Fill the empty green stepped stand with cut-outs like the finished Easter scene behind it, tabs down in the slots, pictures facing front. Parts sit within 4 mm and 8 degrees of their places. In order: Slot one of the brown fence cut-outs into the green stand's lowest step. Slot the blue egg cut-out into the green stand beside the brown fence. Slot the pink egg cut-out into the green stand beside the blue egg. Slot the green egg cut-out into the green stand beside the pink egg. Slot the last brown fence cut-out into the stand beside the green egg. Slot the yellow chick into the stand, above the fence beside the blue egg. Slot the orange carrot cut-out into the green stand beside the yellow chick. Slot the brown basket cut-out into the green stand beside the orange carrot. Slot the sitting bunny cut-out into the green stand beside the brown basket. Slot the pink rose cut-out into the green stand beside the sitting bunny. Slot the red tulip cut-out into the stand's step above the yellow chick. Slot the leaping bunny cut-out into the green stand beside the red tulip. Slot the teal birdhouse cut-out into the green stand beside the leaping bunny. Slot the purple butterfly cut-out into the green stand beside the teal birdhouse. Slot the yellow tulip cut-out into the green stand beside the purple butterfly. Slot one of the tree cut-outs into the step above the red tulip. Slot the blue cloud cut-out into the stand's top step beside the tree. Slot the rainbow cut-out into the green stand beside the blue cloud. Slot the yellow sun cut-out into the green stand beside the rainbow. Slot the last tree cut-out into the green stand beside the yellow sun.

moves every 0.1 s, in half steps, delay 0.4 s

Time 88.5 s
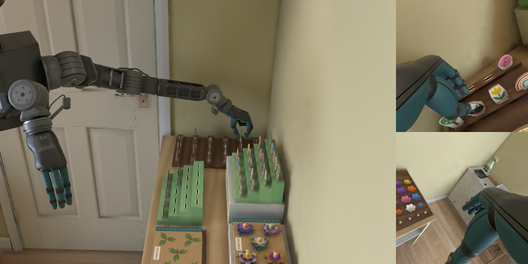C532 R424671465500600499549500413096t515488623i521606624m504606625r487607622e323648481 L554765675513599499401513505016t515468624i524438625m507437626r490460566e436702669

Lt500496500i500505500
L500500500t500495500i500506500m500505500
Lt500497499i500502499m499501499
Lt501493497i499503498m499502498r500500499
Lt501488495i498504497m499504497r500500497
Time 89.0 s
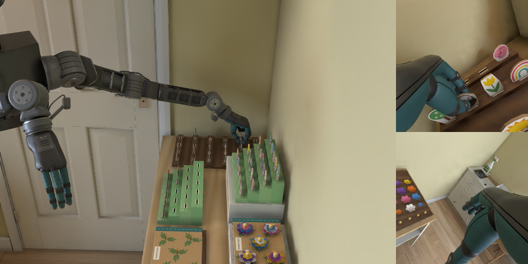C532 R424671465500600499549500413096t515488623i521606624m504606625r487607622e323648481 L553772675513599500401513505004t515463624i524444626m507445625r490460566e437704666

L500498500
L500488500i499505498r500500497
L500476498m500505497r500500497
L497454495
L489436487r500500497
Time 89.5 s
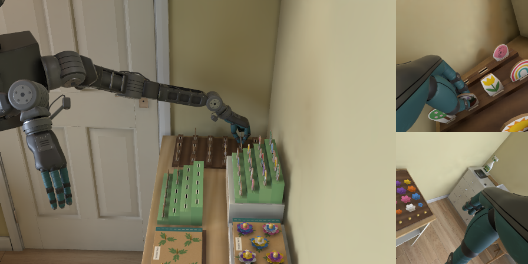C532 R424671465500600499549500413096t515488623i521606624m504606625r487607622e323648481 L553772675513599500401513505000t515461624i524447625m506447625r490460565e437704666

L469432464
L452440440500500502500m499505498r500499497e438510529
L438454421e433526518
L431468413
L428480408r500499498
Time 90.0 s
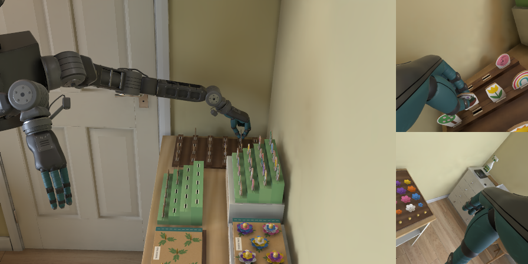C532 R424671465500600499549500413096t515488623i521606624m504606625r487607622e323648481 L553763674513599500401513505000t515460624i524447625m507447625r490460560e434701670

L426486408498498500500
L427488406
L427488406r500498499
L429488406500500502500
L427490406500498502500e467520491
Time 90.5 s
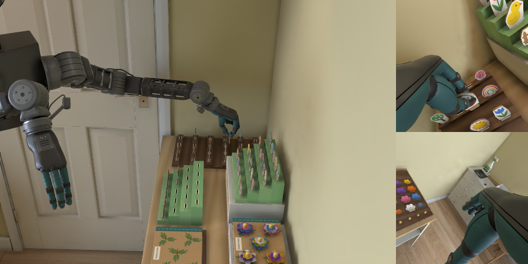C532 R424671465500600499549500413096t515488623i521606624m504606625r487607622e323648481 L537752655513599501401513505000t515460624i524447625m506447625r490459557e418706675

L427490406e472518490
L427488406e476520487
L429488406498500502500e483524484
L426490408e488524481
L426494408500498502500e493524478
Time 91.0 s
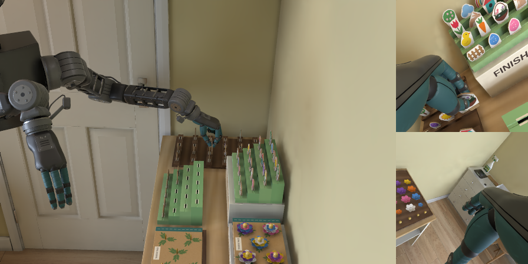C532 R424671465500600499549500413096t515488623i521606624m504606625r487607622e323648481 L518749631513599500401513503000t515460624i524447625m506447625r490456555e406713673

L428502408e495524474
L435520414e494526474
L442540428e489526475
L460558450e484520480
L478566470e483514486
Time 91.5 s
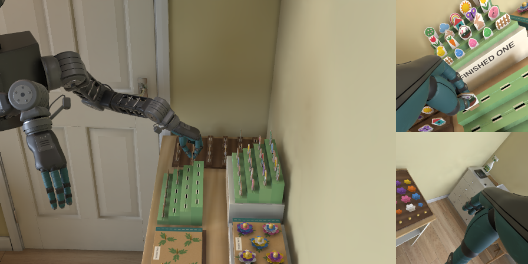C532 R424671465500600499549500413096t515488623i521606624m504606625r487607622e323648481 L498746607513599499401513502000t515460624i524447625m506447625r490456555e401719669

L490556488e485508493
L497538497
L500518500
hold
hold
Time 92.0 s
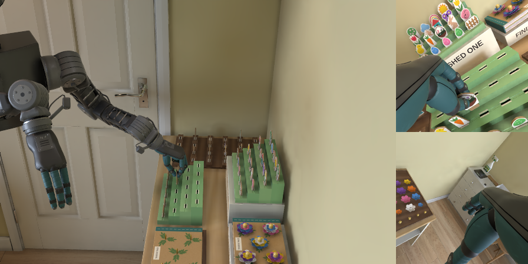C532 R424671465500600499549500413096t515488623i521606624m504606625r487607622e323647481 L486757591513599499401513501000t515460624i524447625m506447625r490456555e398724663

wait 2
L502500502500502500500
L502502502500504500500
L502506502500504500500
L500508500
L500510500
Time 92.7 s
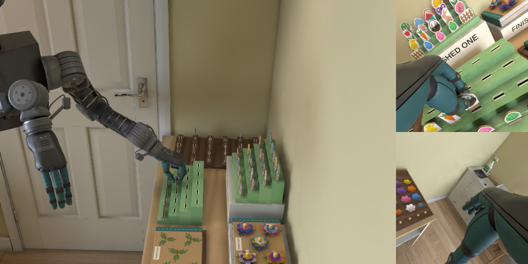C532 R424671465500600499549500413096t515488623i521606624m504606625r487607622e323648481 L486762591513599499401513501000t515460624i524447625m506447625r490456555e397725663

L500512500
L500512500
L500512500
L500510500
L500506500
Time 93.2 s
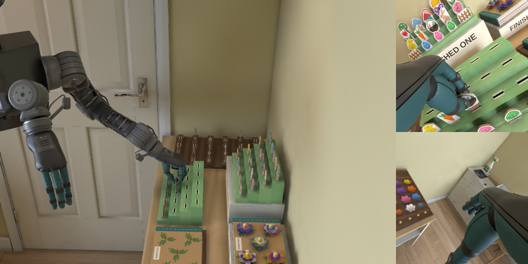C532 R424671465500600499549500413096t515488623i521606624m504606625r487607622e323648481 L486763591513599499401513504000t515460624i524447625m506447625r490456555e397724663

L500502500
hold
hold
hold
Lt500494498i499503499m500504498
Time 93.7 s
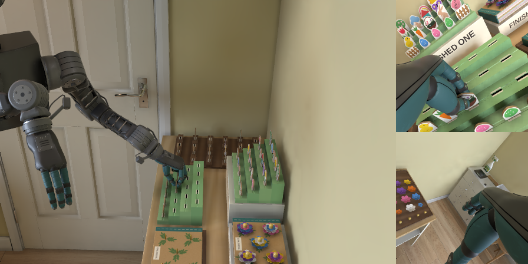C532 R424671465500600499549500413096t515488623i521606624m504606625r487607622e323648481 L486766591513599499401513504000t515460624i524447625m506447625r490456555e396725663

Lt500499500i500501500m500501500
Lt500502500i500498500m500498500
Lt500502500i500498500m500497500
hold
Li500499500m500499500
Li500498500m500499500r500502503
L498500500t500501500m500499500r500503506
L498498500r500502507
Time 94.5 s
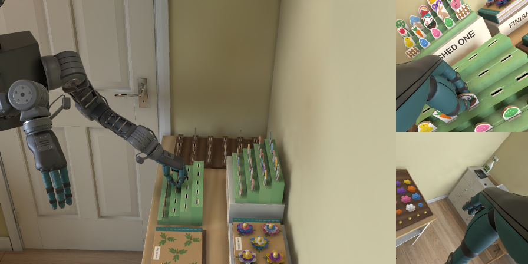C532 R424671465500600499549500413096t515488623i521606624m504606625r487607622e323648481 L486766591513599499401513504002t515462624i524445625m506445625r490456555e396725663

L498492500r500502506
L498482502t500505500i500495500m500495500r500501505
L498468502
L500458510
L500454527e499478524
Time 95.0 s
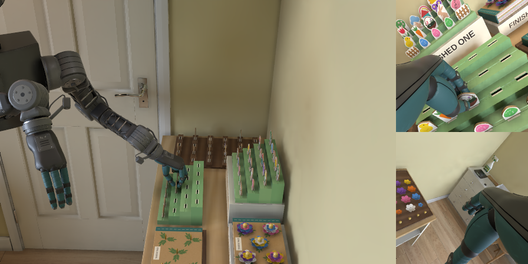C532 R424671465500600499549500413096t515488623i521606624m504606625r487607622e323648481 L486766591513599499401513504006t515463624i524443625m507443625r490459561e396725663

L500462553
L500476584r500500501
L498490602
L498502612500502498500e436434549
L499510615e439430546
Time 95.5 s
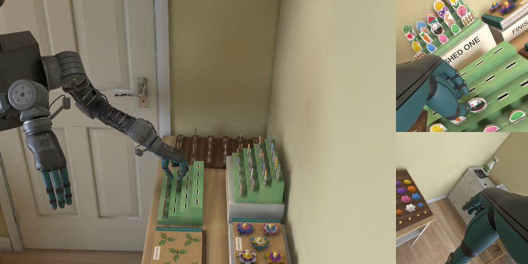C532 R424671465500600499549500413096t515488623i521606624m504606625r487607622e323648481 L485758593513599499401513503015t515468624i524438625m507438625r490460565e396723665

L499514616
L497514614e441456516
L498514612e438482494
L498516612e443500481
L498518612502502500500e454508477
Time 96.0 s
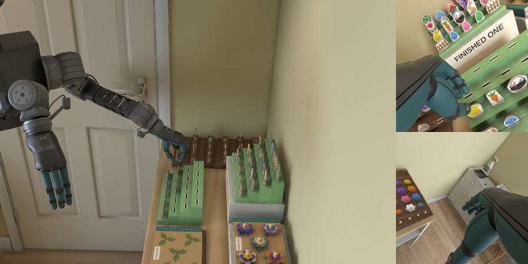C532 R424671465500600499549500413096t515488623i521606624m504606625r487607622e323648481 L485756618513599499401513505015t515468624i524438625m507438625r490460566e383708677

L499518604e466512480
L498516590e476516480
L499514569500500498500e485514484
L500512545e493506492
L500510527
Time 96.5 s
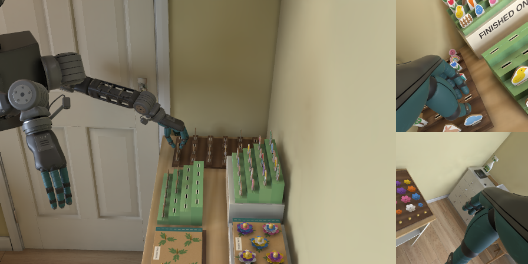C532 R424671465500600499549500413096t515488623i521606624m504606625r487607622e323648481 L485760648513599499401513505015t515468624i524438625m507438625r490460566e368702677

hold
hold
hold
hold
L500512500
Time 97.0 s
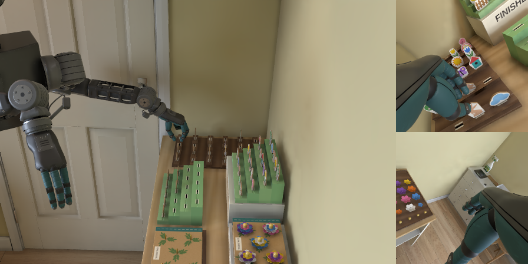C532 R424671465500600499549500413096t515488623i521606624m504606625r487607622e323647481 L485763664514599500401514506015t515468624i524438625m507438625r490460566e365704674

L500524498
L500534498500500502500
L502536498t500496500i500505500m500504500
L502530500
L500522500i500505500m500504500
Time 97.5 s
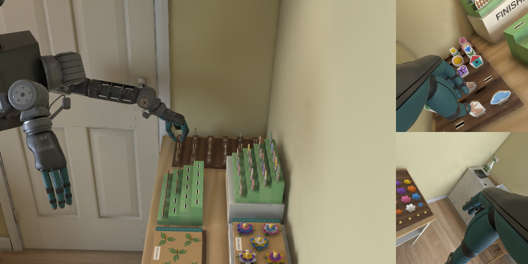C532 R424671465500600499549500413096t515488623i521606624m504606625r487607622e323648481 L485764664514599500401514506015t515468624i524438625m507438625r490460566e365704674

Lt500496500i500505500m500505500
Li500505500
Lt500497500i500505500m500505500
Lt500496500i500505500m500505500
Lt500499500i499501500m500501500
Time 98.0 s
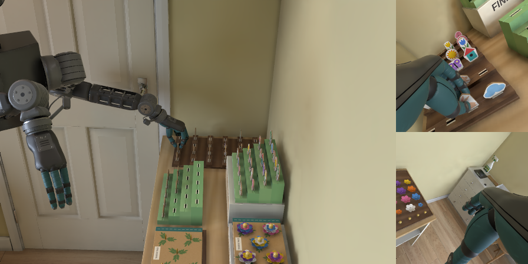C532 R424671465500600499549500413096t515488623i521606624m504606625r487607622e323648481 L485772664513599500401513506008t515465624i524442625m507442625r490460566e367707673

Lt501494498i499503499m499501499r500499498
L500500500t501490496i498504497m499503497r500500497
L500490500t501489496
L500476498t501489496i499506497m500506497r500500497
L501454496t501490497r500500497
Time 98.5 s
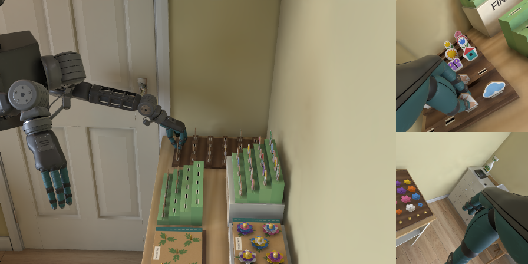C532 R424671465500600499549500413096t515488623i521606624m504606625r487607622e323648481 L485772664513599500401513506000t515463625i524447626m507447626r490460566e367707673

L501434488
L499422467m499505498r500500497
L501422441
L501436414498498500500
L502450398r500499497
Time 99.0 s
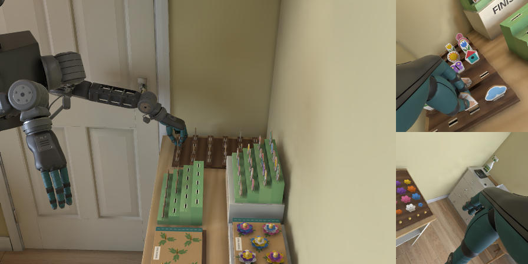C532 R424671465500600499549500413096t515488623i521606624m504606625r487607622e323648481 L485767663513599500401513506000t515461624i524447625m507447625r490460562e366706674

L501466387
L501476385500498500500
L501482384i498506498r500499499
L502484382
L502484382e562550469
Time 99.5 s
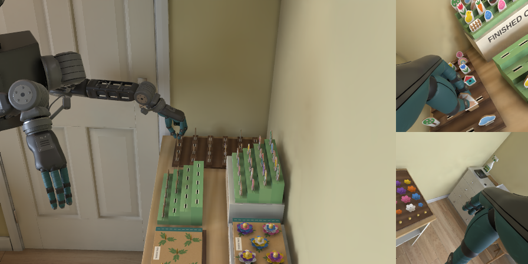C532 R424671465500600499549500413096t515488623i521606624m504606625r487607622e323648481 L485750647513599499401513505000t515461624i524448625m506447625r490460559e366708672

L504482382500498502500r500499499e586530492
L501484384e598518499
L501488385500498500500e597524481
L501500385e584538455
L500516389e572540442
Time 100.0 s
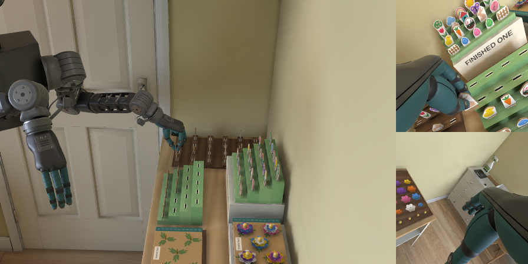C532 R424671465500600499549500413096t515488623i521606624m504606625r487607622e323648481 L485745617514599499401514503000t515461624i524448625m506447625r490458556e378721664

L500540408e547532447
L502560429500500500500e522522458
L500574455e499514475
L499574475e488508489
L500558492e486504497
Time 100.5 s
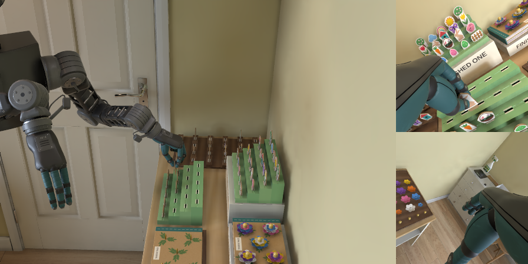C532 R424671465500600499549500413096t515488623i521606624m504606625r487607622e323648481 L485743588513599499401513502000t515461624i524448625m506447625r490457555e400729657

L500536498e490500500
L500518502
hold
hold
hold
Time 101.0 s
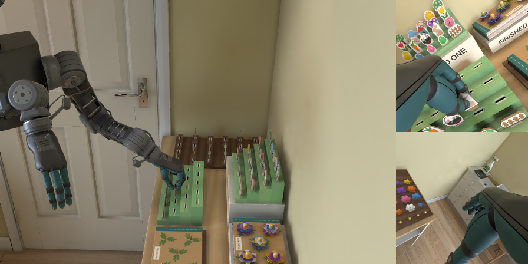C532 R424671465500600499549500413096t515488623i521606624m504606625r487607622e323648481 L485760577513599500401513502000t515461624i524448625m506447625r490457555e402733651

L500498498500498500500
L502500498500496500500
L502502498500496500500
L502506500500496500500
L500508502
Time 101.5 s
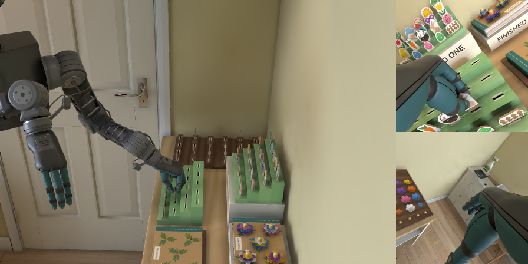C532 R424671465500600499549500413096t515488623i521606624m504606625r487607622e323648481 L485762577513599499401513501000t515461624i524448625m506447625r490457555e400733651

L500510500
L500510500
L500512500
L500512500
L500510500
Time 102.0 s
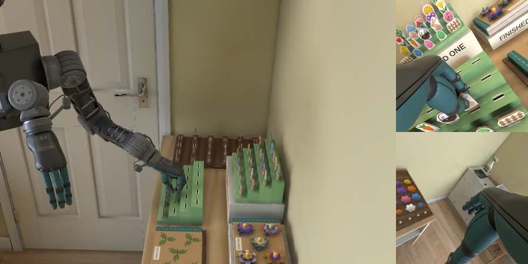C532 R424671465500600499549500413096t515488623i521606624m504606625r487607622e323648481 L486763577513599500401513498000t515461624i524448625m506447625r490457555e400733650

L500506500
hold
hold
hold
Lt500493498i499503499m500503499
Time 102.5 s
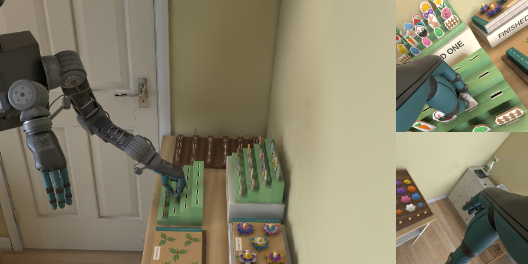C532 R424671465500600499549500413096t515488623i521606624m504606625r487607622e323648481 L486766577513599499401513499000t515461624i524448625m506447625r490457555e400733650

Lt500499500i500501500m500501500
Lt500502500i500498500m500498500
Lt500503500i500497500m500497500
hold
hold
Lt501500500i500498500m500499500r500502505
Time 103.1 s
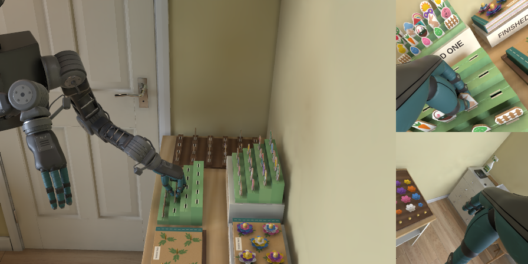C532 R424671465500600499549500413096t515488623i521606624m504606625r487607622e323648481 L486766577513599500401513498000t515462624i524447626m506446625r490457555e399733650

L498498500m500499500r500501505
L498496500r500501505
L498492500i500499500r500501506
L498484502t500505500i500495500m500495500
L500470502r500501504
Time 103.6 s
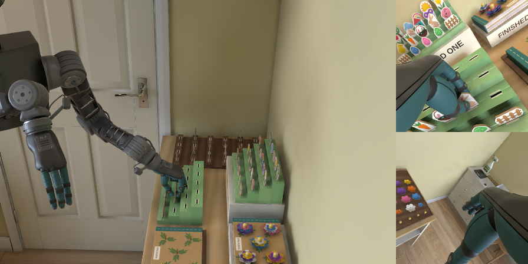C532 R424671465500600499549500413096t515488623i521606624m504606625r487607622e323648481 L486766577513599499401513498006t515464624i524444625m506443625r490458558e399733650

L505458507r500500502
L513452523e517490516
L524456546
L539470572500502500500
L548486589
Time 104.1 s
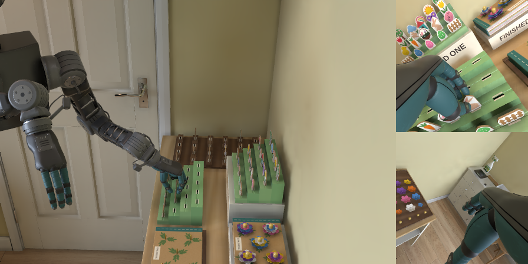C532 R424671465500600499549500413096t515488623i521606624m504606625r487607622e323648481 L485761577514599499401514498014t515468624i524439625m506439625r490460565e400733650

L553498600
L555504602e492466545
L555506600500502500500
L553508600
L554508600500502500500
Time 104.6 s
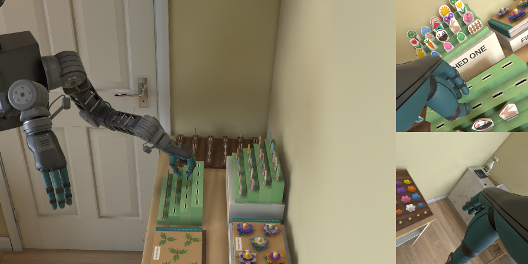C532 R424671465500600499549500413096t515488623i521606624m504606625r487607622e323648481 L494753593513599499401513499016t515469624i524438625m506438625r490460566e401729657

L554510600502502498500
L558508597502502498500e516466530
L563510592500502500500e529466527
L575508584500502500500e543470520
L585510570500502498500e559476509
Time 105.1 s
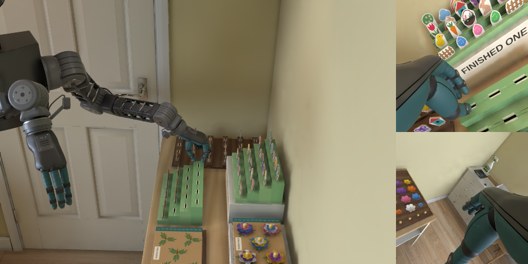C532 R424671465500600499549500413096t515488623i521606624m504606625r487607622e323648481 L508755619513599499401513501016t515469624i524438625m506438625r490460566e400721667

L596510554500502498500e574478498
L604510540500502500500
L609508524500502500500
L612510513
L611512506502502498500
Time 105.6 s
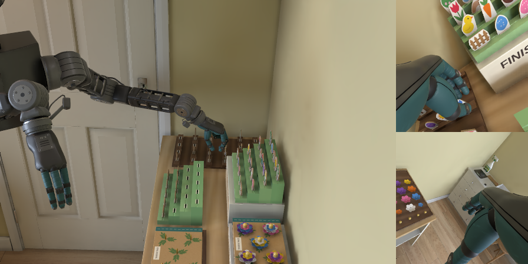C532 R424671465500600499549500413096t515488623i521606624m504606625r487607622e323648481 L527758640513599499401513504016t515469624i524438625m506438625r490460566e409713673

L605510505
L589510505
L569510503
L545512502500500500500
L526510502
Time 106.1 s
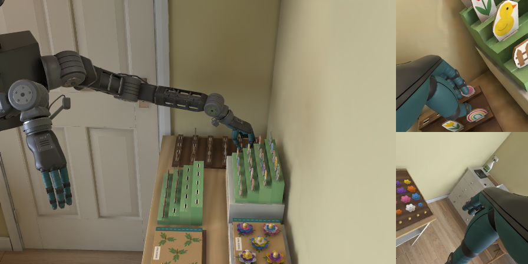C532 R424671465500600499549500413096t515488623i521606624m504606625r487607622e323648481 L556760645513599499401513505016t515469624i524438625m506438625r490460566e434707666

hold
hold
hold
hold
L500514498
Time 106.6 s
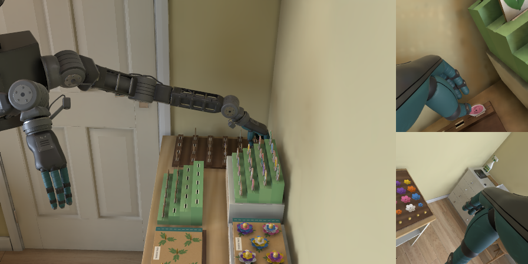C532 R424671465500600499549500413096t515488623i521606624m504606625r487607622e323648481 L569763646513599499401513505016t515469624i524438625m506438625r490460566e450702655

L500528498
L500540498
L500542498t500495500i500505500m500505500
L500534498
L500524500i500505500m500505500
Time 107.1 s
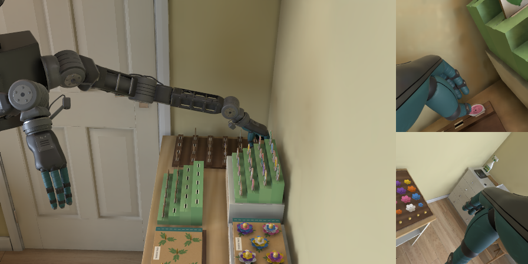C532 R424671465500600499549500413096t515488623i521606624m504606625r487607622e323647481 L569764646513599500401513505016t515469624i524438625m506438625r490460566e450702654

Lt500496500i500506500m500505500
L500504500t500496500i500505500m500505500
Li500506500m500505500
Lt500499500i500503500m500502500
Lt500496498i499503498m500502498
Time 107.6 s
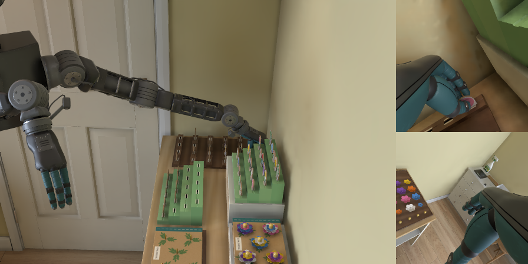C532 R424671465500600499549500413096t515488623i521606624m504606625r487607622e323648481 L569773646513599500401513505006t515464624i524443626m506443625r490460566e452704649

Lt501491497i499504498m500503498r500500497
L500498500t501488495i499504497m500504497
L500490500t501489496r500500497
L500476500i498506498m499505498r500500497
L498456502t501490497
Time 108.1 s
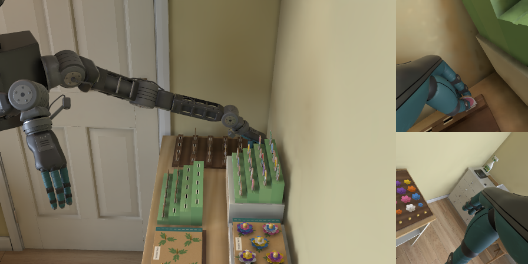C532 R424671465500600499549500413096t515488623i521606624m504606625r487607622e323648481 L569773646513599500401513505000t515463624i524448626m506447625r490460566e452705649

L492436500r500500497
L469426499
L444426496r500499497
L417440496e418506572
L401454494e408514565
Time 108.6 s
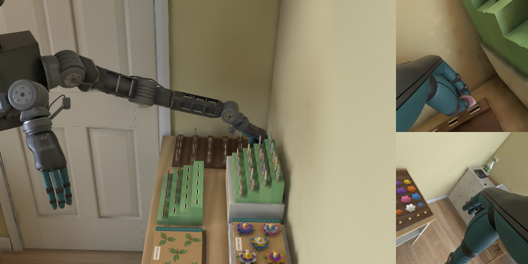C532 R424671465500600499549500413096t515488623i521606624m504606625r487607622e323648481 L569767646513599500401513505000t515461624i524448626m506447625r490460561e451704652

L391470494r500499498e400520554
L386482489e399522541
L387488481e401520531
L390492469498498502500e407520520
L398492451e422520511
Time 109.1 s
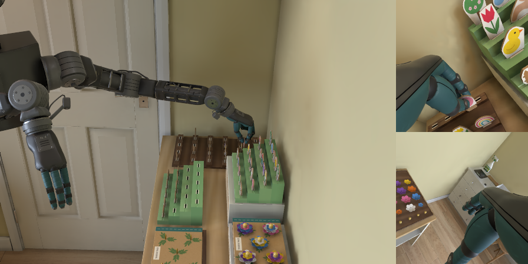C532 R424671465500600500549500413096t515488623i521606624m504606625r487607622e323648481 L551751645513599500401513505000t515461624i523448626m506447625r490459558e434704668

L409492432e436520502
L423492415500500500500e461522491
L435490406
L445492398500498502500
L452490395
